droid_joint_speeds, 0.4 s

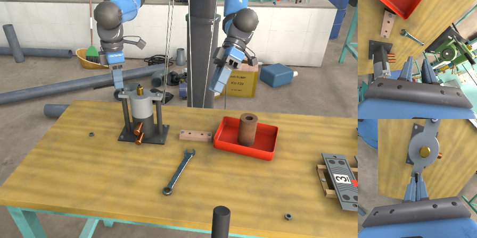R joints -21 44 57 0 -100 67, 636 2 206, 1 0 -100, 71 70 0, 6. L joints 21 4 113 23 -80 -72, 562 314 226, 65 -15 -74, 65 62 44, 26. Torso joints 831. Base. Camera 1307 555 662, -73 -36 -58, -43 90 -2

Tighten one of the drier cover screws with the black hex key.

[0.00, -0.03, 0.07, -0.01, -0.03, 0.83, 1.00, 0.00, 0.00, 0.00, 0.00, 0.00, 0.00, 0.72, 0.000, 0.000, 0.000, 0.000]
